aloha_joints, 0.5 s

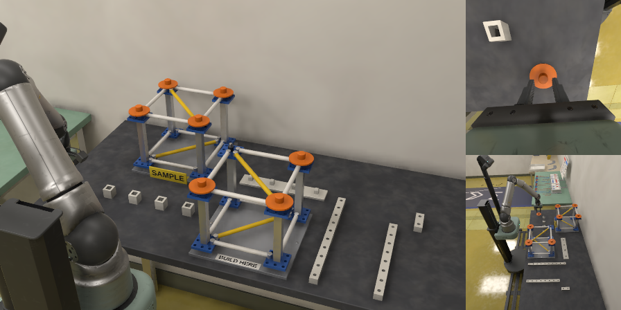R joints -71 36 -33 112 30 40 110, 376 337 43, 0 0 -100, -100 0 0, 36. Torso joints 531. Base. Camera -714 -633 1032, 78 31 -54, 36 -93 -2
[-1.238, 0.629, -0.569, 1.955, 0.515, 0.704, 1.919, 0.32, 0.531, 0.000, 0.000, 0.000]

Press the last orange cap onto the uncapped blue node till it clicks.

[-1.215, 0.664, -0.539, 1.961, 0.545, 0.661, 1.895, 0.32, 0.531, 0.000, 0.000, 0.000]
